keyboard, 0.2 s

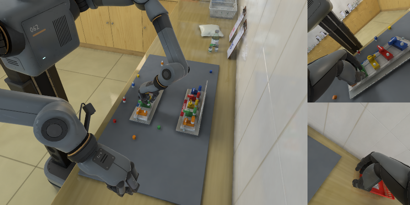R -83 505 246, 1 100 0, 93 -1 -37, 28, tips 17 24 123, 25 68 125, 6 69 124, -13 40 67. L -22 679 728, 1 100 0, 95 -1 -32, 7, tips 24 -36 123, 25 -63 125, 6 -56 124, -14 -43 56. Base. Camera 755, 0 69 72, 100 0 0

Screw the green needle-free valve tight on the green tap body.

L> z10 thumb -2 5 0 index 0 -3 -1 middle 0 -7 0 ring 0 1 4 B 0 0 0.1
